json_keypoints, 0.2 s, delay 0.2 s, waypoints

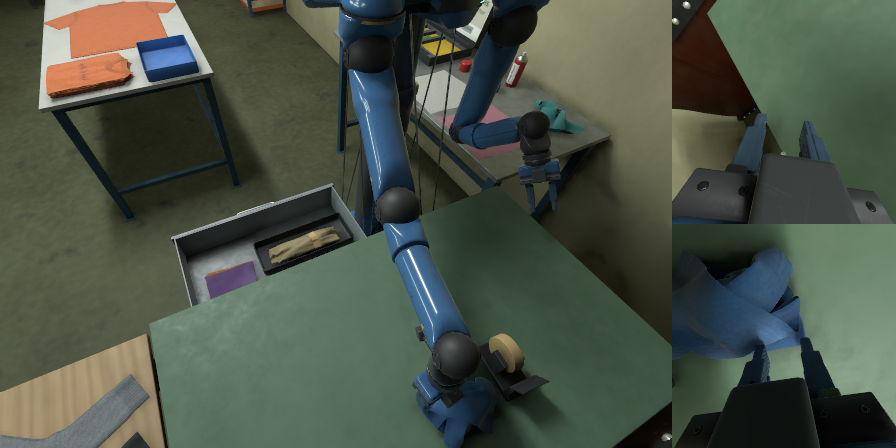R 704 -350 185, 6 0 -100, 7 -100 1, 39. L 436 183 286, 64 0 -77, -58 -65 -49, 41. Base. Camera 780 -628 1007, -56 27 -78, 42 91 2
{"right": {"points": [696.6, -350.3, 304.5, 702.4, -321.2, 184.6, 706.3, -379.8, 184.9]}, "left": {"points": [359.2, 182.5, 378.5, 418.4, 163.0, 271.5, 454.0, 202.6, 301.3]}, "base": [0.0, 0.0, 0.000]}

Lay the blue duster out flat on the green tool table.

{"right": {"points": [699.4, -348.8, 292.6, 703.7, -319.9, 172.6, 710.5, -378.2, 173.1]}, "left": {"points": [360.0, 182.5, 379.3, 419.0, 163.2, 272.2, 454.7, 202.5, 302.1]}, "base": [0.1, 0.2, 0.000]}
